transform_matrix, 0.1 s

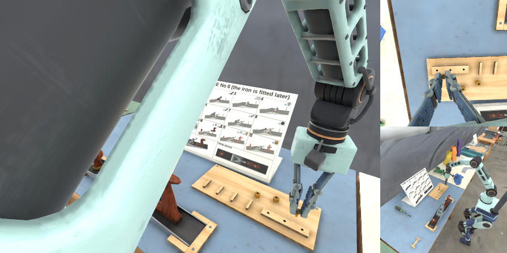R 581 -57 76, 1 0 -100, -22 98 0, 10. Base. Camera 136 -51 423, 75 53 -41, 59 -81 4
matrix: -0.975 -0.222 0.006 0.581 -0.222 0.975 0.005 -0.057 -0.007 0.003 -1.000 0.076; gripper: 0.010
base: 0.000 0.000 0.000

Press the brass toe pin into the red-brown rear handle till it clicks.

matrix: -0.949 -0.314 -0.001 0.583 -0.314 0.949 0.011 -0.015 -0.003 0.011 -1.000 0.110; gripper: 0.000
